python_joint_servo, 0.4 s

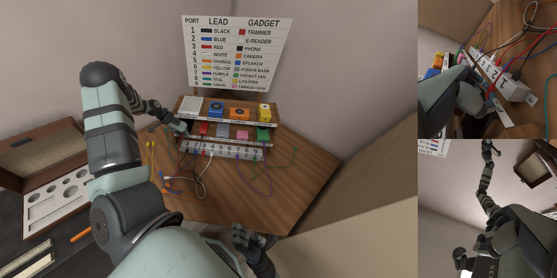R joints -6 28 130 112 23 -64 29, 230 7 1012, 12 1 99, -20 98 1, 14, tips 15 21 91, 14 58 92, 6 36 62, -9 34 55. L joints 140 50 -38 88 -45 -39 -100, 406 472 905, 18 3 -98, -41 91 -5, 3, tips 17 -27 91, 15 -48 92, 6 -38 53, -9 -36 47. Torso joints 733. Base. Head 40 49. Camera 110 51 1463, 50 42 -76, 64 -77 0
right.servo_j([-0.101, 0.496, 2.268, 1.947, 0.396, -1.114, 0.514])
right.gripper.move(0.014)
right.move_thumb(0.015, 0.021, 0.091)
right.move_index(0.014, 0.058, 0.092)
right.move_middle(0.006, 0.036, 0.062)
right.move_ring(-0.009, 0.034, 0.055)
left.servo_j([2.452, 0.864, -0.662, 1.539, -0.787, -0.684, -1.752])
left.gripper.move(0.003)
left.move_thumb(0.017, -0.027, 0.091)
left.move_index(0.015, -0.048, 0.092)
left.move_middle(0.006, -0.038, 0.053)
left.move_ring(-0.009, -0.036, 0.047)
torso.move(0.733)
base.move(0.000, 0.000, 0.000)
head.move(0.699, 0.862)

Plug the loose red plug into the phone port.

right.servo_j([-0.100, 0.494, 2.268, 1.944, 0.396, -1.113, 0.515])
right.move_thumb(0.015, 0.020, 0.091)
right.move_index(0.014, 0.057, 0.092)
right.move_middle(0.006, 0.037, 0.062)
right.move_ring(-0.009, 0.034, 0.054)
left.servo_j([2.444, 0.838, -0.662, 1.554, -0.766, -0.634, -1.752])
left.gripper.move(0.000)
left.move_thumb(0.018, -0.050, 0.076)
left.move_index(0.021, -0.027, 0.075)
head.move(0.697, 0.862)
